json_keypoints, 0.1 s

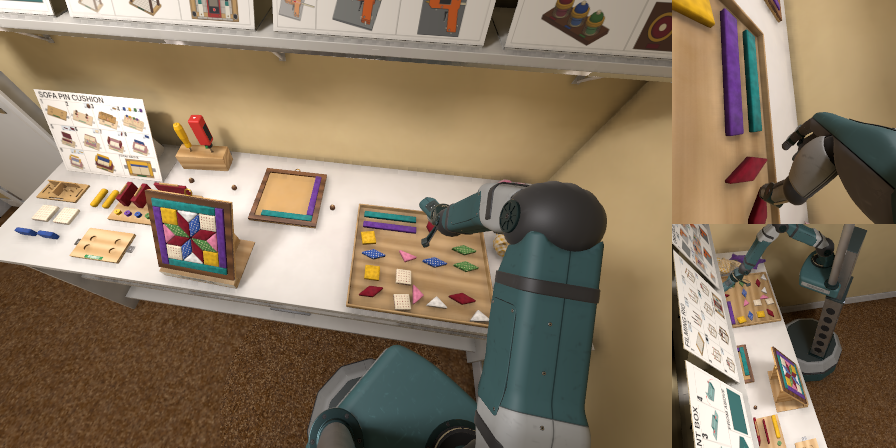R 578 355 61, 47 -18 -87, 36 93 0, 38, tips 15 10 124, 15 84 125, 6 43 74. Base. Head 46 58. Camera -12 223 821, 37 38 -85, 72 -69 0
{"arm": {"points": [521.6, 376.3, 165.3, 567.2, 327.7, 61.3, 588.0, 382.3, 61.4], "thumb": [14.7, 10.0, 124.1], "index": [14.9, 83.6, 125.3], "middle": [6.2, 43.1, 74.1]}, "base": [0.0, 0.0, 0.000], "head": [0.803, 1.011]}

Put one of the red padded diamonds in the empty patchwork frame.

{"arm": {"points": [527.8, 367.5, 150.2, 572.5, 318.2, 46.2, 594.3, 372.3, 46.3], "thumb": [14.8, 9.9, 124.1], "index": [14.9, 83.8, 125.3], "middle": [6.2, 43.1, 74.2]}, "base": [0.1, 0.0, 0.000]}
